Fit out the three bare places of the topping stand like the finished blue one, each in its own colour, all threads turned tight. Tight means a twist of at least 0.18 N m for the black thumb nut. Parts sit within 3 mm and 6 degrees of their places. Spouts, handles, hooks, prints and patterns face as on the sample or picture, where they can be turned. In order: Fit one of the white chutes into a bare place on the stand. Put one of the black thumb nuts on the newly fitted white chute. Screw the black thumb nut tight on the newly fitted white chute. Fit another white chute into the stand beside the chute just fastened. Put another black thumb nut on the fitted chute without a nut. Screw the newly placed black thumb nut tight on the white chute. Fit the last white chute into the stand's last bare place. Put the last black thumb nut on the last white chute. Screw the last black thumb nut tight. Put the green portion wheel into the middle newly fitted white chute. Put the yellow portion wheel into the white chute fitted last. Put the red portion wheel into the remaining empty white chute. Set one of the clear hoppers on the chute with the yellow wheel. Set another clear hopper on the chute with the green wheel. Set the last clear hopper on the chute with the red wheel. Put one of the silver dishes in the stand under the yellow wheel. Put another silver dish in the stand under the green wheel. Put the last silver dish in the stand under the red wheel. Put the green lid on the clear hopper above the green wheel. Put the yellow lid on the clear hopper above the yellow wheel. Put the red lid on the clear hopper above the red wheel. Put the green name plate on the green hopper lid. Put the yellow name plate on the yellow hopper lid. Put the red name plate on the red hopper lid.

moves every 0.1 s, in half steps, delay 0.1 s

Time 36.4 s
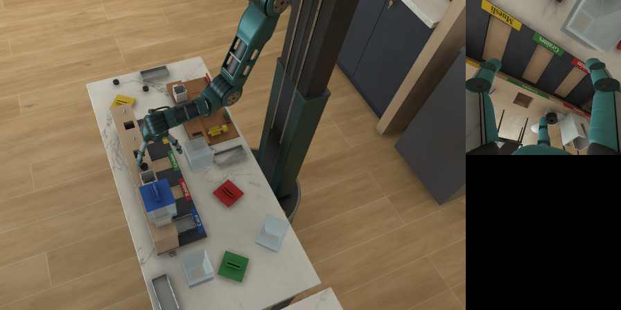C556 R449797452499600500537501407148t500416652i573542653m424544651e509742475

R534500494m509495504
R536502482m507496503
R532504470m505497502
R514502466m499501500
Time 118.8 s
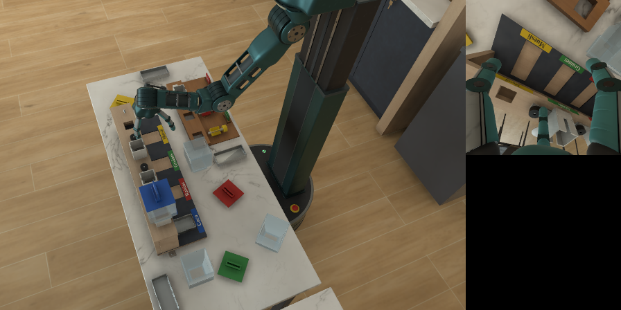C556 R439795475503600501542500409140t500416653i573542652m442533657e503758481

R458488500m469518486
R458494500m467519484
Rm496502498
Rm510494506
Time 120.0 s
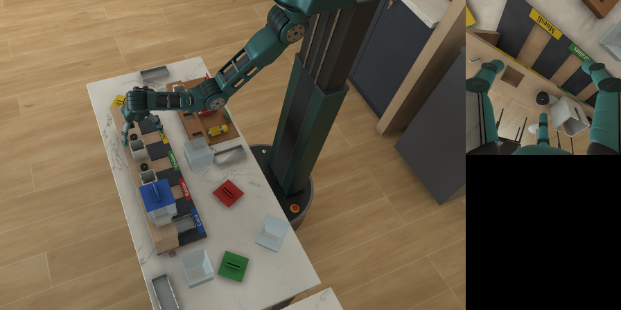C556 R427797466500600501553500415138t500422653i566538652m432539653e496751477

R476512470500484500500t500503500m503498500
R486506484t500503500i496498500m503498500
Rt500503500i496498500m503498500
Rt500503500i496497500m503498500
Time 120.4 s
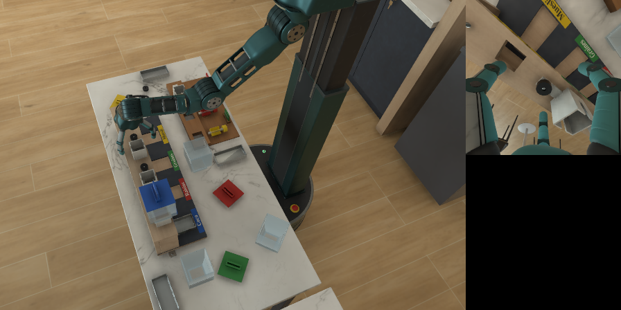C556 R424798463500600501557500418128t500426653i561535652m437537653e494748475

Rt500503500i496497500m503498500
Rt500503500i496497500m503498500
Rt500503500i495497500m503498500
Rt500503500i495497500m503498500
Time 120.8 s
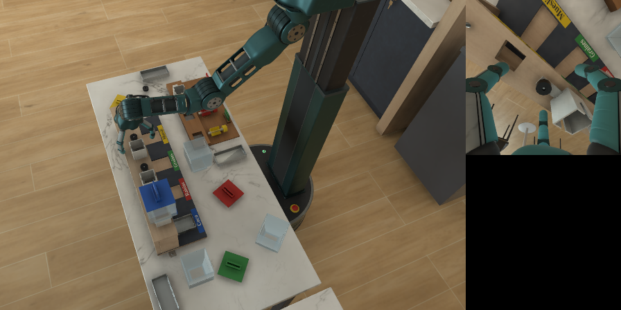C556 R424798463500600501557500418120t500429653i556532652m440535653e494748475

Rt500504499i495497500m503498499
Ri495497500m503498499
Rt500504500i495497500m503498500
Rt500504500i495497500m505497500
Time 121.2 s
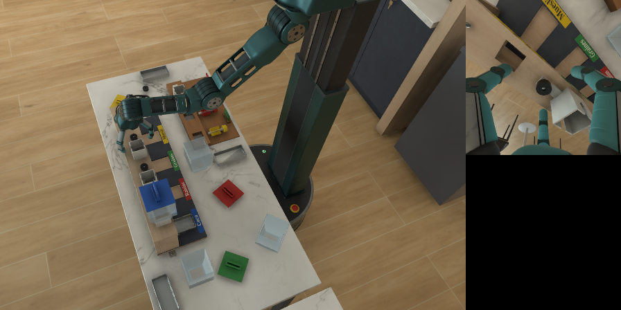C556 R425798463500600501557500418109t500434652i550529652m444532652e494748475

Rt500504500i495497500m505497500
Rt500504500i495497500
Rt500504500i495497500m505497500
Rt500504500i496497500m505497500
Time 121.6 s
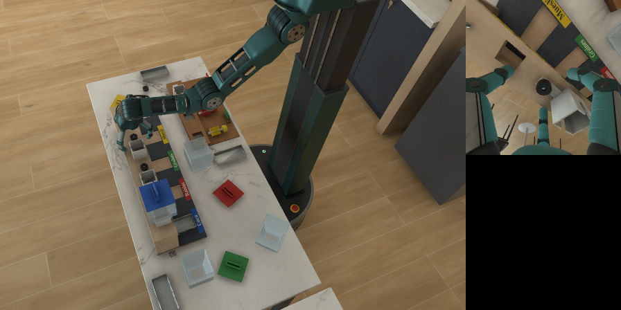C556 R424798463500600501557500418097t500439652i544525652m449529652e494748475

Rt500504500i496497500m505497500
Rt500505500i496498500m505497500
Rt500505500i496498500m505497500
Rt500505500i496498500m505497500
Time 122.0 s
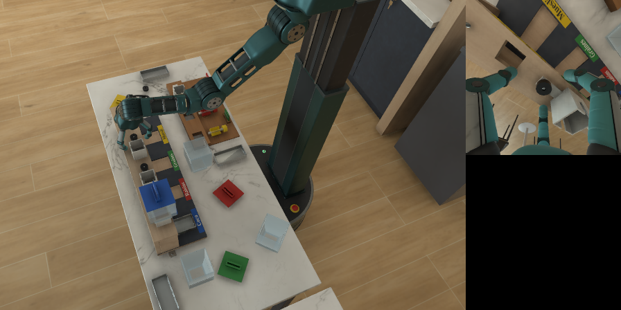C556 R424798463500600501557500418086t500444652i540523652m455526652e494748475

Rt500505500i496498500m504497500
Rt500505500i496498500m504497500
Rt500505500i496498500m504498500
Rt500505500i496498500m504498500
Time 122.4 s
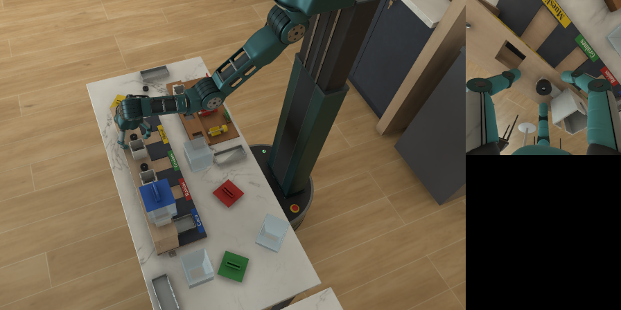C556 R424798463500600501557500418075t500450652i536521652m459523652e494748475

Rt500505500i496498500m504498500
Rt500505500i496498500m504498500
Rt500505500i496498500m504498500
Rt500505500i496498500m504498500
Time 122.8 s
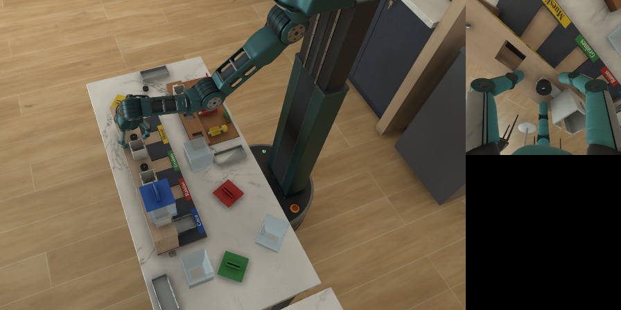C556 R424798463500600501557500418065t500456652i532518652m464521652e494748475

Rt500505500i496498500m504498500
Rt500505500i496498500m504498500
Rt500504500i496498500m504498500
Rt500504500i496498500m504498500
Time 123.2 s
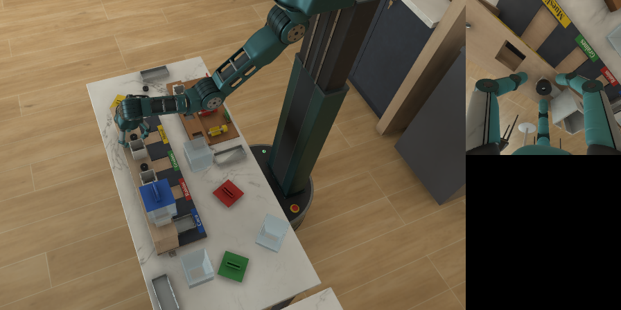C556 R424798463500600501557500418054t500462652i527516652m468519652e494748475

Rt500504500i496498500m504498500
Rt500504500i496498500m504498500
Rt500504500i496498500m504498500
Rt500504500i496498500m504498500
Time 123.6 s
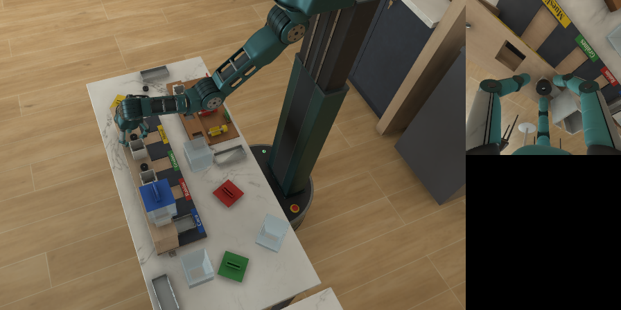C556 R424798463500600501557500418043t500468652i522513652m473516652e494748475

Rt500504500i496498500m504498500
Rt500504500i496498500m504498500
Rt500504500i496498500m504498500
Rt500504500i496498500m504498500
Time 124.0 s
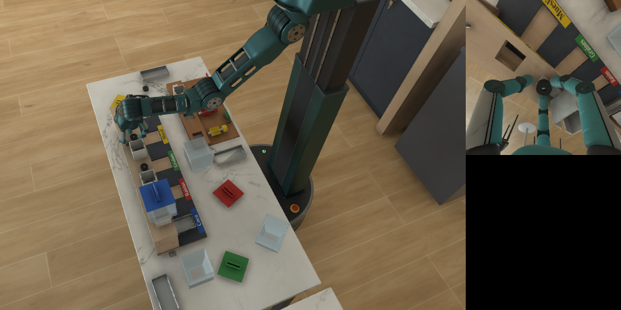C556 R425798463500600501557500418034t500473652i519511653m477513652e494748475

Rt500504500i496497500m504498500
Rt500504500i500500499m504498500
Rt500504500i500500499m504498500
Rt500504500m504498500
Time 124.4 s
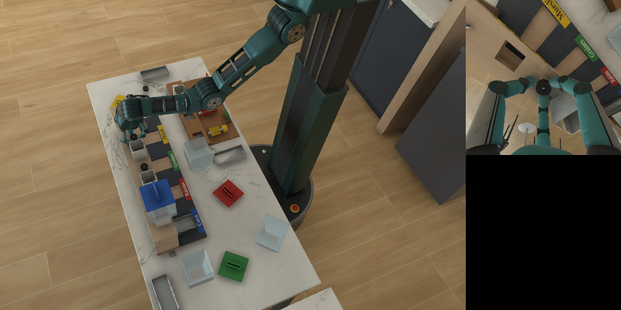C556 R425798463500600501557500418028t500477652i518511653m481511652e494748475

Rt500504500m504498500
Rt500504500m499500500
Rt500504500m499500500
Rt500503499i495497498m506496497
Rt500512494i483490491m519489490
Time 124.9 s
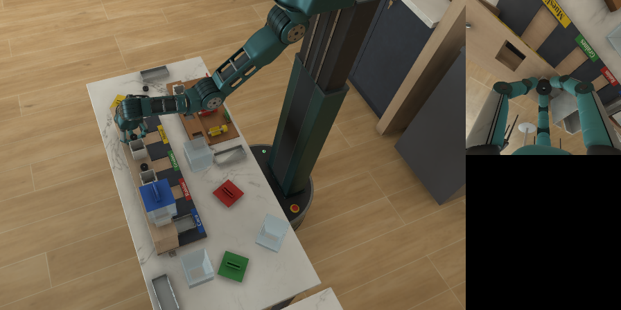C556 R424798463500600501557500418022t500482652i517510652m483510652e494748475

Rt500517490i476486485m526485484
Rt500517491i477487486m524486485
hold
Rm523487486
hold
R502498502500506500500
R502498502500520502500
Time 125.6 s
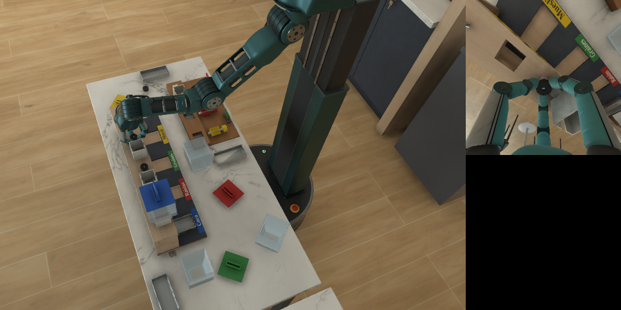C556 R424798463500600500556500417021t500482651i517510652m484509652e494748475

R502498502500532500500t500517491i476487486m525486485
R502498500500538500500t500520489i473485482m528485481
R502498500500540500500t500522488i471484480m530483479
R502498500500538500500t500523486i469483478m531483477
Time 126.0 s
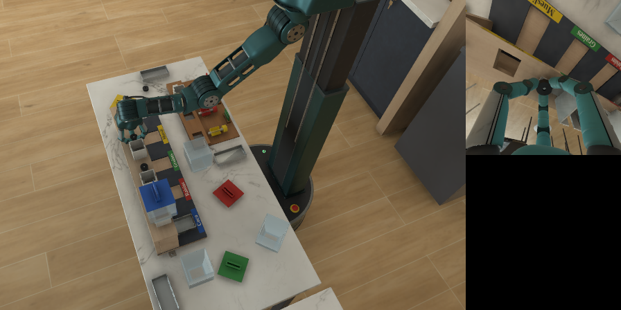C556 R424798463500600500533500406020t500483651i517510652m484509652e491744473

R502498500500534500500i469483478
R502498500500526500500i469483478m530483478
R502498500500518500500
hold
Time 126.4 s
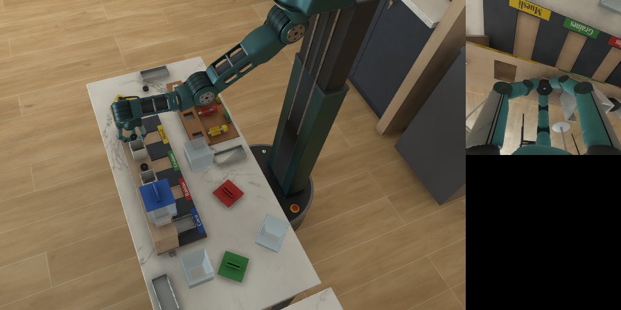C556 R424798464500600500515500401020t500483651i517510652m485509652e488739472

hold
Rt500518490i474486483m525486483
Rt500507497i489494495m510494495
Rt500499500i500500501m500500501
Rt500499500i501500500m499500500
Rt500499500i501501500m499501500
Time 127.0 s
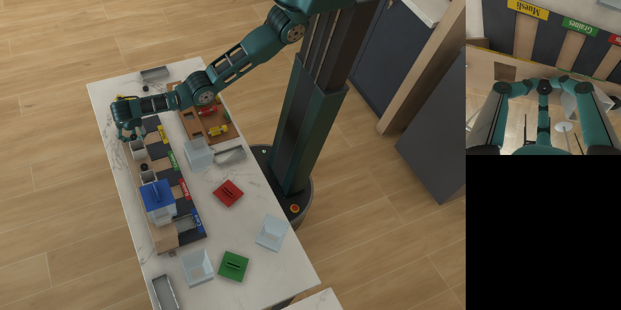C556 R424798464500600500514500401025t500481652i519511652m482510653e488739472

Rt500499499i502501499m499501499
Rt500497499i503502499m497502499
Rt500496499
Ri501501500
Rt500498501i501500501m498501501
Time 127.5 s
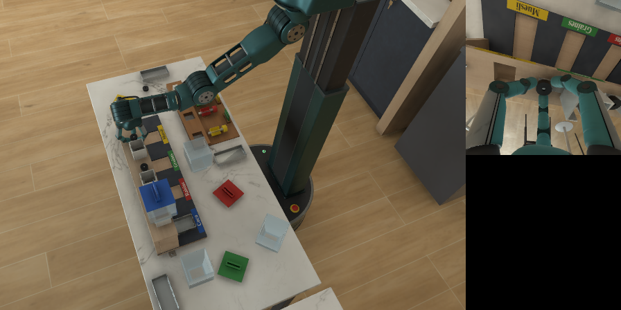C556 R425798464500600500514500401030t500477651i521512651m480512652e488739472

Rt500498502m498501501
Ri501501501
Rt500498501
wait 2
R500500500500480500500
R500500500500460500500
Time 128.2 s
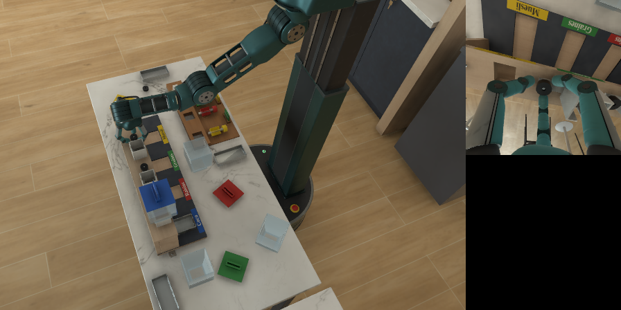C556 R425798464500600500515500401035t500474653i522513653m478513652e488740473

R500500500500446500500
R500500500500440500500
R502500500500450500500
R500500500500466500500
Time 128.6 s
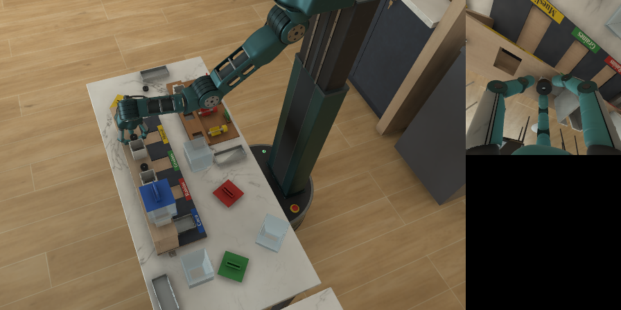C556 R425798463500600500555500417035t500474653i522513653m478513653e494748475

R500500500500482500500
hold
hold
hold
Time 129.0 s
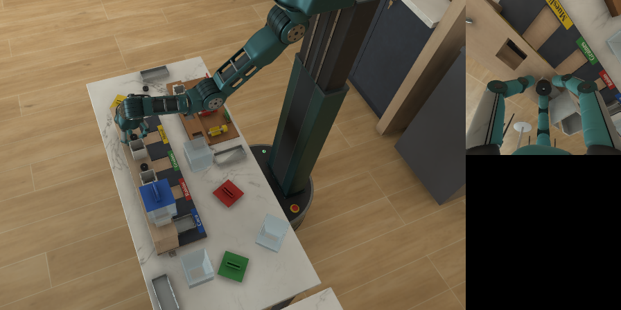C556 R425798463500600500562500421035t500474653i522513653m478513653e495750476

Rt500505500i495497500m504497500
hold
Rt500505500m505497500
Rt500505500i495497500m505497500
Rt500505500i495497500m505497500
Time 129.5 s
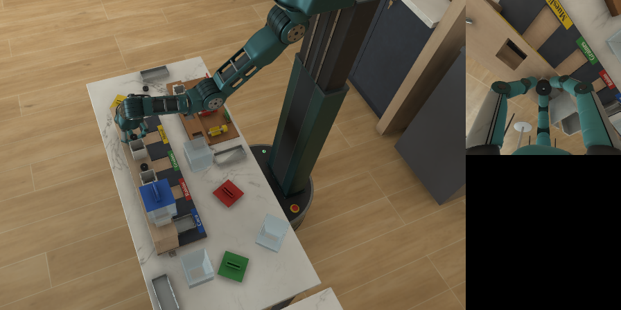C556 R425798463500600500562500421024t500480653i518510653m482510653e495750476

Rt500501499i498499499m502499499
Rt500510495i486492492m514492492
Rt500520489i475486483m525485483
Rt500526485i468481476m533481476
Rm532482476
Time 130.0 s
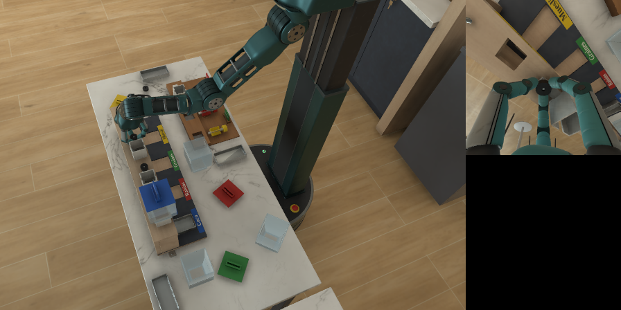C556 R425798464500600500562500421020t500483651i516509652m484509652e495750476

Rt500524486
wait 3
R498498500500516500500
R498498500500532500500
R498498498500542500500
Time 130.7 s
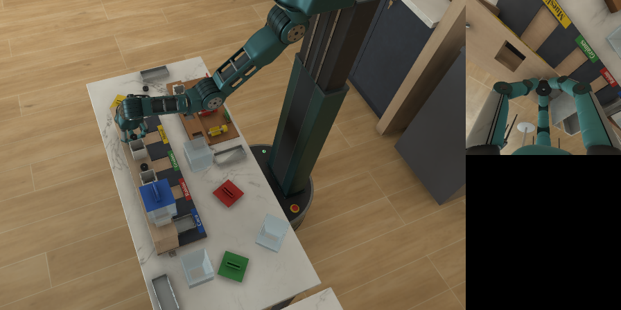C556 R425798464500600500553500415020t500483651i516509652m483510652e494748475

R498498498500546502500
R498498500500544502500
R498498500500542500500
R498498500502534500500
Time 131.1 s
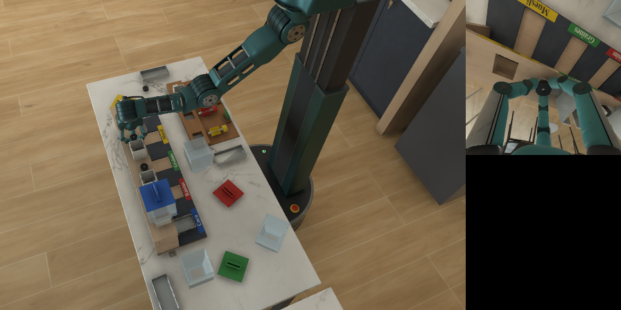C556 R425798463500600500526500403020t500482651i516509652m484509652e490742473

R498498500502526500500
hold
Ri469483478
R498498504500504500500
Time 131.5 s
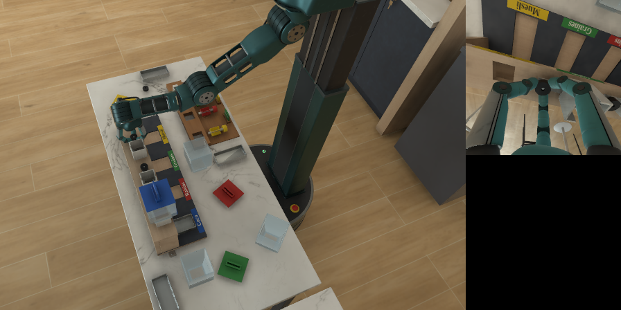C556 R425798463500600501516501401020t500481652i516509652m485509652e488739472

hold
Rt500519490i476487485m524486485
Rt500507497i491495496m509495496
Rt500499500i501500500m499500500
Rt500499500
Rt500499500i501501500m499501500
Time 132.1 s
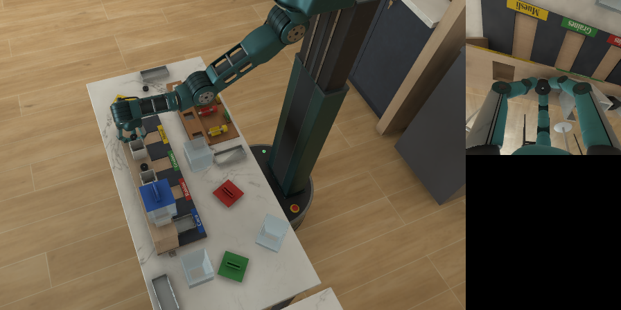C556 R425798463500600501515501401024t500479652i518510653m483510653e487738472

Rt500498499i501500499m499501499
Rt500495500i504502499m495503499
Ri504502499m494503499
Ri504502500m495503500
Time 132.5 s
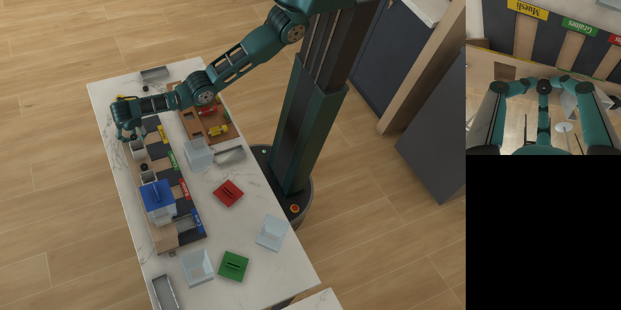C556 R424798464500600501514501401032t500475652i521512652m479512652e487738472

Rm498501501
Ri501500501
hold
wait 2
R502482498t500494501i505503500m495503500
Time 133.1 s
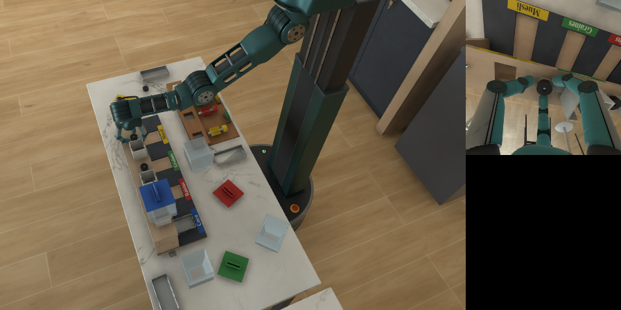C556 R424798464500600501514501401036t500474652i523513653m477513653e487738472

R502466500t500488501i509505500m490506500
R504462510500496500500t500483500i514508500m486508500
R510468526500492500500t500485500i513508500m487508500
R523482552500486500500
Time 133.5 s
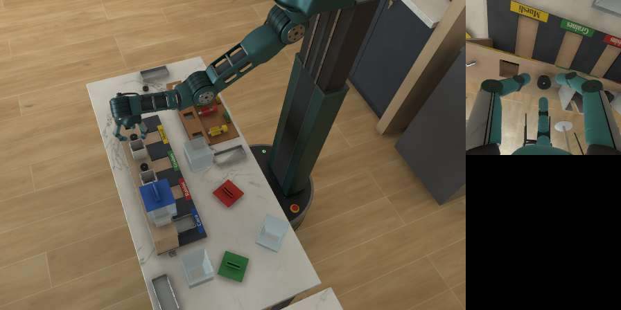C556 R425791466500600501517501401066t500458653i535520653m465520653e489741474

R537498578500484500500
R543510594500486500500
R545516598500490498500
R545520600500492498500
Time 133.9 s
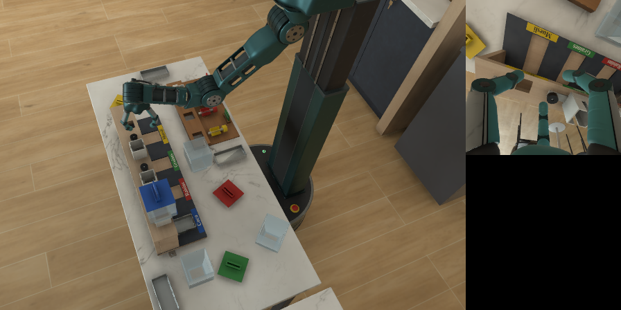C556 R433792482500600500526500403075t500454653i540523653m461523653e499756485

R543520598500494500500
R543520598500494500500
R545520598502494500500
R545520598502494500500
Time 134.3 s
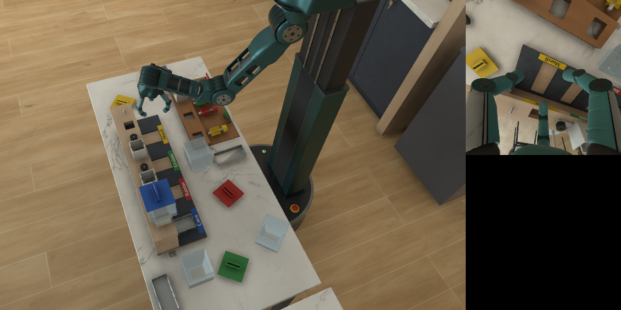C556 R442796503500600500531500405075t500454653i540523653m460523653e509765496

R545520596500494500500
R543520598500494500500
R543520596502494500500
R543520592502494500500
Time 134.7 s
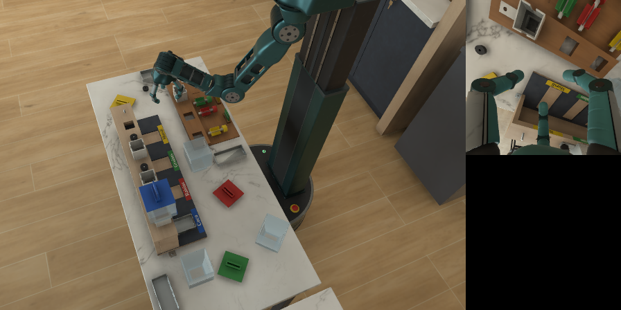C556 R452800524500600500535500406075t500454653i540523653m460523653e519771504

R541520588500494500500
R533522572500496500500
R523524554502498500500
R512526530502498500500
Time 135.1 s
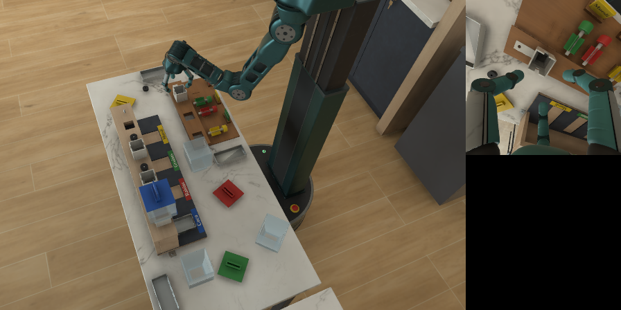C556 R459805541500600500539500408075t500454653i540523653m460523653e526773509

R506528512
R502518502
hold
hold
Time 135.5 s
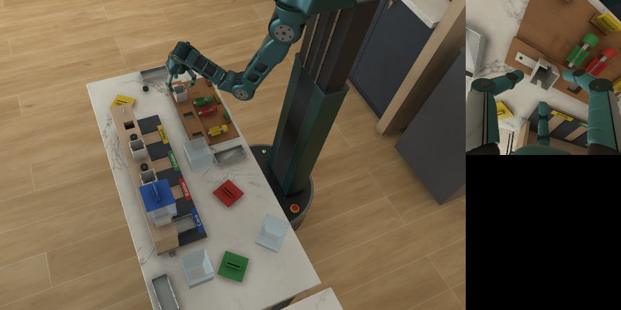C556 R461809544500600500539500408075t500454653i540523653m460523653e527774509

hold
R500518498
R502536496
R502544496
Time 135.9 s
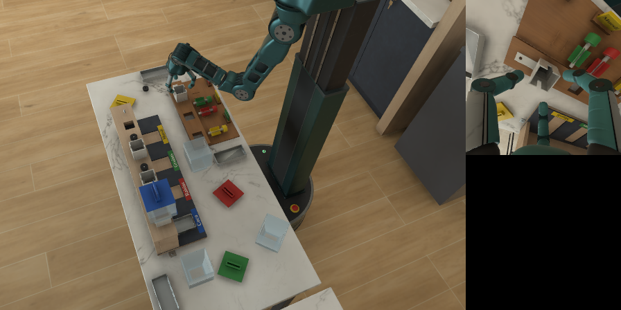C556 R461813543500600500539500408075t500454653i540523653m460523653e528774509

R500542498
R500534498500500500500
R500524500
R500512500
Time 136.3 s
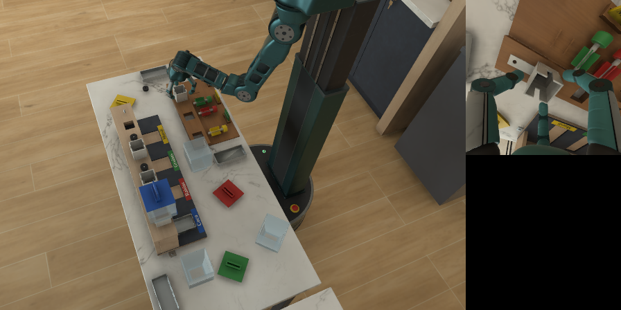C556 R461820543500600500539500408075t500454653i540523653m460523653e530774508

hold
hold
Rt500503500i497498500m503499500
Rt500505500i495497500m504497500
Rt500505500
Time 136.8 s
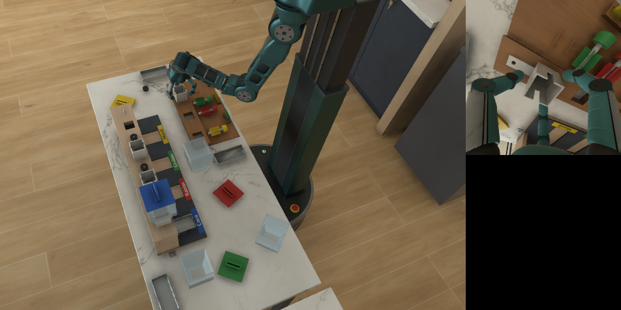C556 R461821543500600500539500408071t500456653i538522653m462522653e530775508

Rt500506500i495497500m504497500
Rt500506500i495497500m505497500
Rt500506500i495497500
Rt500506500i495497500m505497500
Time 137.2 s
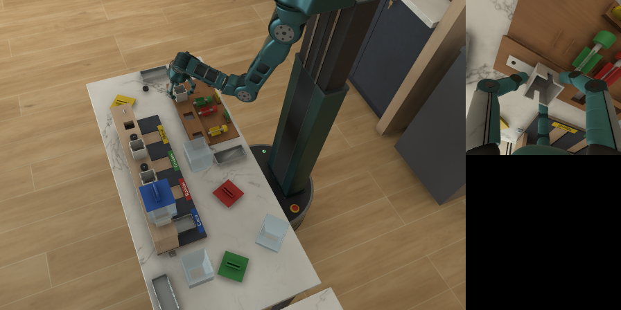C556 R461821543500600500539500408058t500464653i532519653m467519653e530775508

Rt500506500i499499500m501500500
Rt500503500
Rt500506498i491495497m508495498
Rt500511496i483490494m517490494
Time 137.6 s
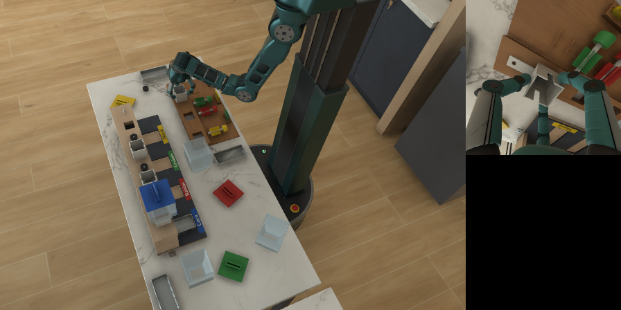C556 R461821543500600500539500408053t500468653i531518653m468518653e530775508

Rt500515494i477487491m522487491
Ri478488491
Ri479488491
Rm521489492
Rm521489492
Ri479489491m521489492
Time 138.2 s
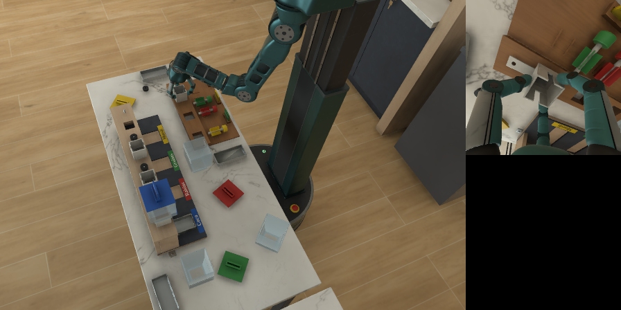C556 R461821543500600500539500408051t500470652i530517652m469518652e530775508

R500498500
R500482500i479489491m521489492
R500464498i479489492m521489492
R494450492i479489492m521489492
R488446482i479490492m521489492
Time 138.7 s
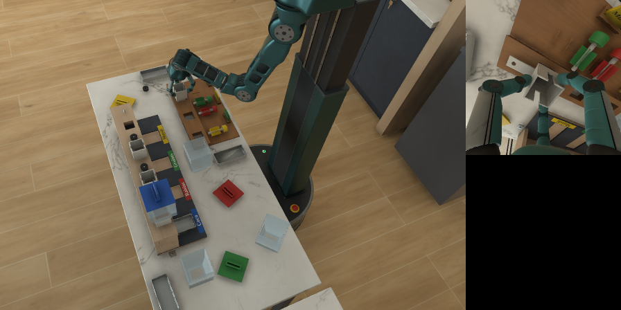C556 R460813542500600500539500408051t500470652i530517652m469518652e529774508

R470444460i478490492m521490492
R457446438i478490492m522490492
R445450423i478490492m522490492
R443454417i478490492m522490492
